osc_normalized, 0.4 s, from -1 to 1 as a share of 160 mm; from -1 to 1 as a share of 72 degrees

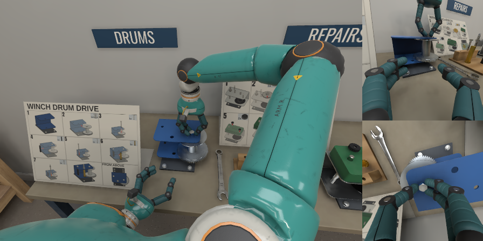R 503 -243 144, -1 0 -100, 40 92 -1, 11, tips 0 -17 146, 12 12 146, -12 11 147. L 376 -123 75, 79 -61 0, -61 -79 -1, 62, tips 0 40 146, 12 -39 147, -12 -39 147. Base. Camera -11 -182 648, 75 -4 -66, -10 -99 -6

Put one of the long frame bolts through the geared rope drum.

[0.000, 0.000, 0.000, 0.000, -0.001, -0.008, 0.63, 0.000, -0.012, -0.006, 0.000, 0.027, -0.001, 0.000, 0.061, -0.006, 0.000, 0.000, 0.000, 0.000, 0.000, 0.000, 0.00, 0.000, 0.000, 0.000, 0.000, 0.000, 0.000, 0.000, 0.000, 0.000, -0.002, 0.000, 0.000]
